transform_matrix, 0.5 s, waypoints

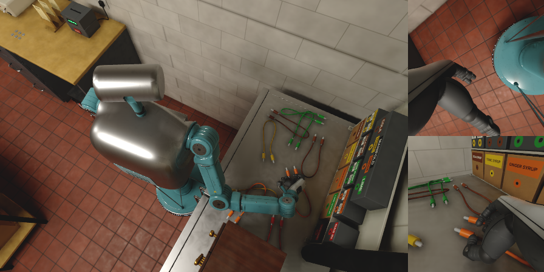R 132 -635 1082, 54 39 -74, 59 -81 0, 12, tips 17 28 106, 18 66 107, 6 43 74. L 94 230 657, -75 -4 -66, -65 -16 75, 96, tips 15 12 123, 21 -106 124, 4 -106 125. Base. Camera -269 -405 2282, 34 19 -92, 38 -92 -5
right matrix: 0.600 0.588 0.543 0.132 0.439 -0.809 0.391 -0.635 0.669 0.004 -0.743 1.082; gripper: 0.012; thumb: 0.017 0.028 0.106; index: 0.018 0.066 0.107; middle: 0.006 0.043 0.074
left matrix: 0.133 -0.646 -0.752 0.094 -0.987 -0.158 -0.040 0.230 -0.093 0.747 -0.658 0.657; gripper: 0.096; thumb: 0.015 0.012 0.123; index: 0.021 -0.106 0.124; middle: 0.004 -0.106 0.125
base: 0.000 0.000 0.000

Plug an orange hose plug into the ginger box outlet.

right matrix: 0.594 0.594 0.542 0.140 0.444 -0.804 0.395 -0.621 0.671 0.006 -0.742 1.061; index: 0.018 0.066 0.108; middle: 0.006 0.044 0.074
left matrix: 0.134 -0.646 -0.752 0.093 -0.987 -0.158 -0.040 0.230 -0.093 0.747 -0.658 0.658
base: 0.000 0.000 -0.001
